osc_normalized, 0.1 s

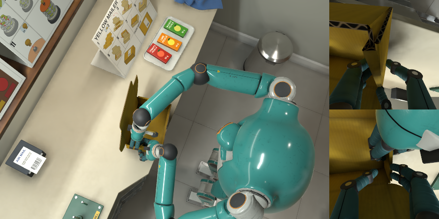R 504 106 907, 3 17 -98, -20 97 16, 27, tips 0 -23 146, 12 21 146, -12 22 146. L 471 119 855, 51 -5 -86, -17 97 -16, 4, tips 0 10 143, 12 -10 145, -12 -11 146. Base. Camera 362 452 2390, 5 -34 -94, -92 -37 9

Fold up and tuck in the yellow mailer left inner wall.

[0.000, 0.000, 0.000, 0.000, 0.000, 0.000, 0.55, 0.000, 0.000, 0.000, 0.000, 0.000, 0.000, 0.000, 0.000, 0.000, 0.001, -0.001, -0.009, 0.000, 0.000, 0.000, 0.99, 0.000, 0.008, 0.006, 0.000, -0.006, 0.006, 0.000, -0.006, 0.006, 0.000, 0.000, 0.000]
